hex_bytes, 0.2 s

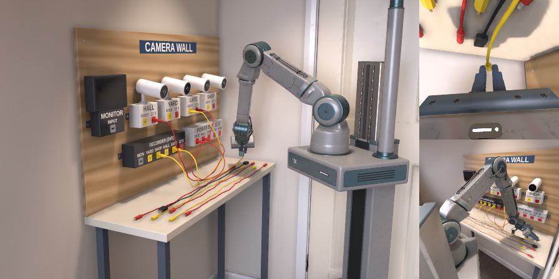R 164 476 2153, 8 63 77, -100 7 5, 11. Base. Camera 542, 0 19 98, 100 0 0

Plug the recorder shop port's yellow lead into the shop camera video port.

74F7F169A773761660FFF800800800
